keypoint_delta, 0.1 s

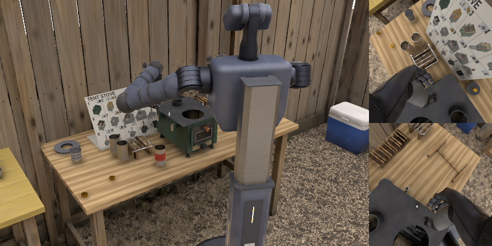R 141 856 1960, -56 79 -25, 59 60 54, 27, tips 15 27 124, 21 69 126, 4 69 125, -13 69 122, -28 71 109. L -136 853 1896, 42 76 49, 66 -63 40, 30, tips 15 -28 124, 21 -76 126, 4 -69 126, -12 -69 122, -27 -71 109. Base. Camera 1836, 0 46 89, 100 -1 0

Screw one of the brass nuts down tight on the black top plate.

R500498501497498498502503503t500499500i500500500m500500501r500501499l500500500 L500498500497503498503498502t500502500i500505500m500500500r500499501l500500500
